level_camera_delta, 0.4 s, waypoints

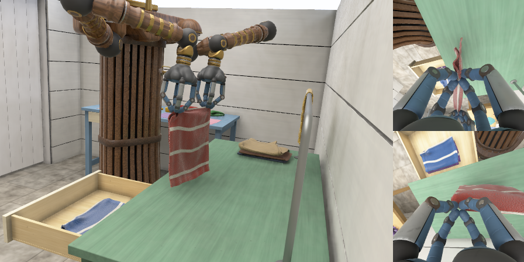R -70 195 1234, -10 99 -14, 98 12 15, 10, tips 0 -15 175, 15 -1 175, 0 15 174, -10 1 173. L 61 194 1419, -10 98 -14, 98 12 15, 14, tips 0 19 175, 13 -2 173, 0 -15 175, -12 2 173. Base. Camera 1343, 2 22 98, 100 -7 0

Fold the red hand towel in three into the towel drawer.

R499500500500500500490t500503498i492501496m500494497r503499498 L499500500500500500486t500496499i497502498m501507496r504498498 B500497420
